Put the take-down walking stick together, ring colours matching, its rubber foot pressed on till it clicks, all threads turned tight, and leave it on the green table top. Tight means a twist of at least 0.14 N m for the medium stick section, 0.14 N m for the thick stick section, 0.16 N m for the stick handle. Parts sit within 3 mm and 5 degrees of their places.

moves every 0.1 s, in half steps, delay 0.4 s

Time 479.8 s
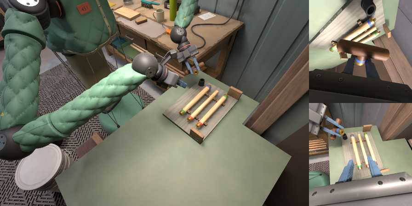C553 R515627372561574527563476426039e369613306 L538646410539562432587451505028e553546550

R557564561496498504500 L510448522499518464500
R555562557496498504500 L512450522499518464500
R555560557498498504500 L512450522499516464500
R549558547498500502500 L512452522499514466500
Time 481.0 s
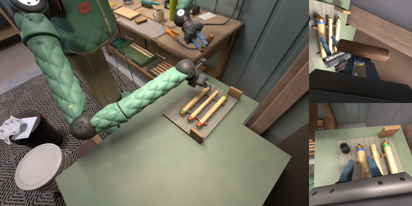C553 R549667404553580526568478430039e408636331 L547618423544531416532407482028e546539577

hold
hold
hold
L496496496
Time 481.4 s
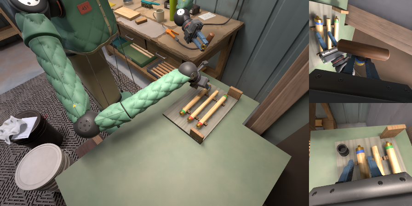C553 R552671405554580526568478430039e410637333 L547618423544530415530406482028e545539577

R496494498 L494496494500500498500
hold
hold
hold
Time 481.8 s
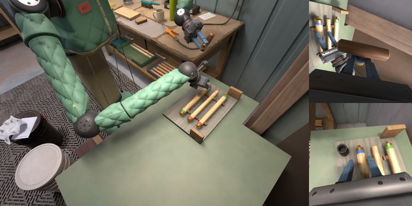C553 R552671405554580526568477430039e410637333 L547618423544530415530406482028e545539577

R502504500
R506512502498498500500
R514524506
R518530508
R518530510
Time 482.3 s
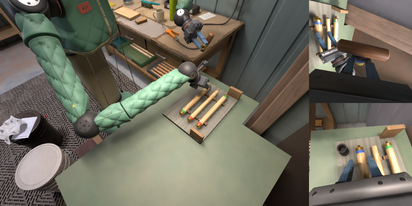C553 R552670405554580526568478430039e410637333 L547618423544530415529406482028e546539577

R516526510
R512518508
R508512506 L496496500
R502504502
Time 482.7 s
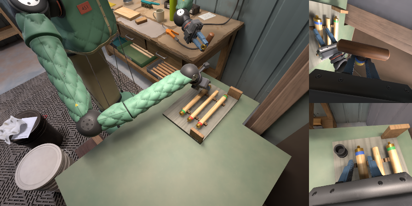C553 R555675406553581526568477431039e412638335 L547618423544530415530406482028e546539577

hold
hold
R498496500500500500461
hold
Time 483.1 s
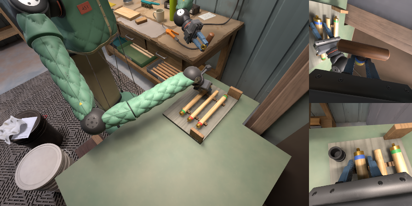C553 R558680407553581526568477431039e415640338 L547618423544530415529406482028e546539576

hold
hold
hold
hold
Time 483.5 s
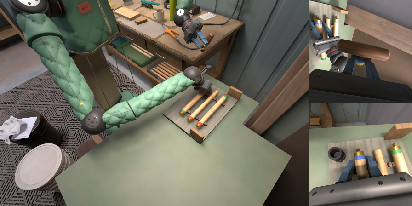C553 R558680408553581526568477431037e415640338 L547618423544530415529406482028e546539577

R496490498
R496476498
R496460498
R492448500
R482442498498498498500
R466442493496498494500
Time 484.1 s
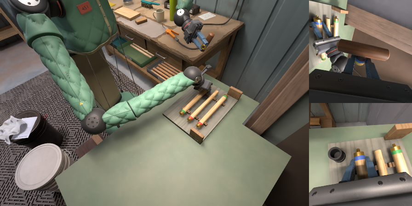C553 R558680408553581526568477431028e415640338 L547618423544530415529406482028e546539577

R444450487496496490500
R424458484494494488500
R414462482490492484500
R406460480488490482500e419484452
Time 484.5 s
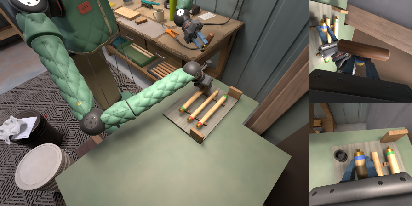C553 R557671407554580526568476431028e415637336 L547618423544530415529406482028e546539577

R406456480486490478500e415480452
R414446482485490476500
R428438486481488476500
R442430489479488474500
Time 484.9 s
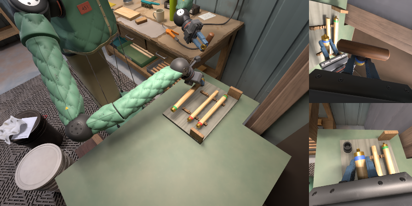C553 R543662404560577524568467435028e402635327 L547618423544530415529406482028e546539577

R464424493479490472500
R486418498477490472500
R512412504477492472500
R534412509477494474500
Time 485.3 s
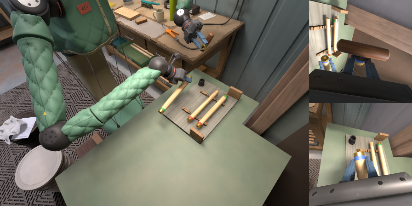C553 R525652400570568520566449445028e384630318 L547618423544530415529406482028e545539577

R548416517479494476500e560484507
R555426523482496480500e570486510
R553444529486496486500
R547462535490498490500
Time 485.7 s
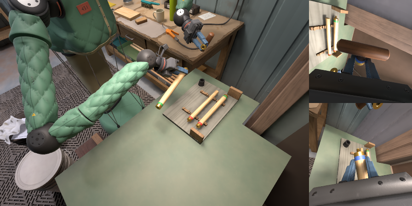C553 R522635400581556516557429459028e380627315 L547618423544530415529406482028e546539577

R535476537
R523490536
R513494524
R502496510
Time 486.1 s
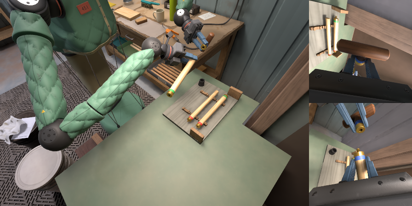C553 R533621404588546512548417471028e393624317 L547618423544530415530406482028e546539577

hold
hold
hold
R502498504498498500500
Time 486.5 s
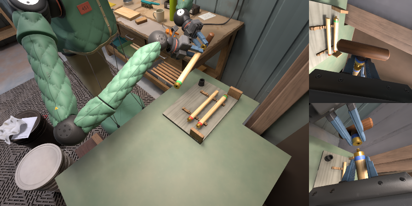C553 R539618411589544511545415473028e402626321 L547618423544530415530406482028e546539577

R506498508
R508496510
R506496508500498500500
R504496506
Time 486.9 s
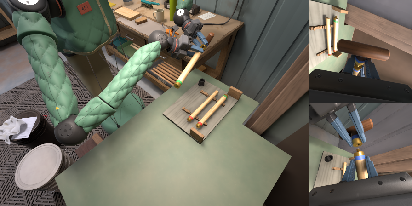C553 R539618411589544512545415473028e402627322 L547618423544530415529406482028e546539577

R502496506
R500496506498500500500
R500496506
R500496508
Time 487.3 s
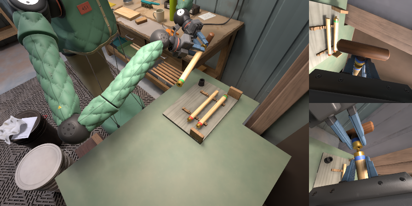C553 R542618413589544513546415474028e405627323 L547618423544530415530406482028e546539577

R500496506500500502500
R498498504508500514500
R496498502517500528500e526468493
R496498502521500534500
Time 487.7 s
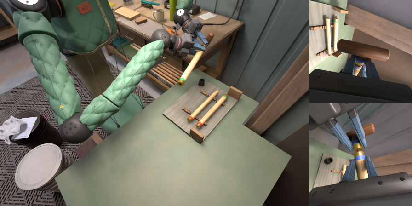C553 R542618414589544513546415474028e406627323 L547618423544530415529406482028e546539577

R496498504521500534500
R494500504521500534500
R494498504523500536500
R494498504523500536500
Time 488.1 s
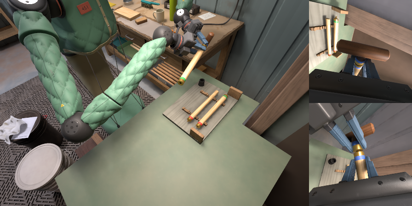C553 R543618415584552515554422469028e409624323 L547618423545530416529406482028e546539577

R494496504521500536500
R494498504521500536500
R494498504523500536500
R494498504523500536500
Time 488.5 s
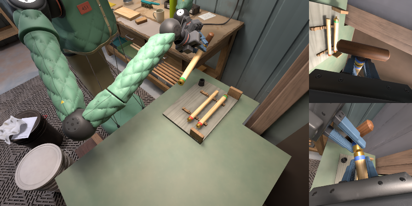C553 R542619415569569524571443459028e414618322 L547618423545530416529406482028e546539577

R494496504521500534500
R494496504521500534500
R494496504523502536500
R494496504523502536500
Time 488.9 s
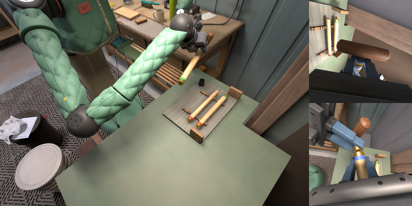C553 R542619416549579536583470452028e419615324 L547618423545530416529406482028e546539577

R494496504523500536500
R494496506521500536500
R494496504521500536500
R494494506523500536500
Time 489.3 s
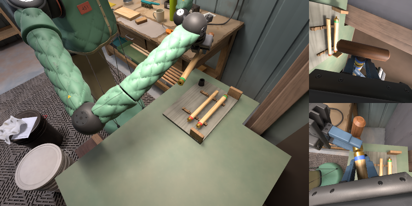C553 R541619416529583548587499450028e424614326 L547618423544530416529406482028e546539577

R494494504523502536500
R494494504523502536500
R494496504521500532500
R494496504512500520500
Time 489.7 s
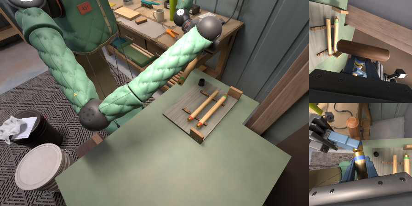C553 R541619416508580560583528452028e429614330 L547618423544530416529406482028e545539577

hold
hold
R496496504502500500530
hold
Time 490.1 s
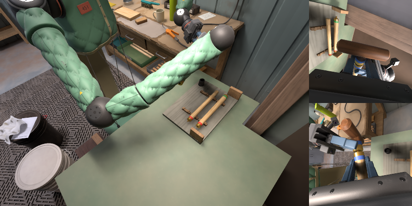C553 R541619416489569571572555458028e433616334 L547618423544530416529406482028e545538577

hold
hold
hold
hold
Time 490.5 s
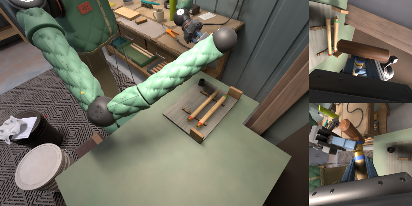C553 R540618417487567573570558459028e433616334 L547618423544530415529406482028e545539577

R494496496
R484496478502502498500
R471496455
R458496429504504498500
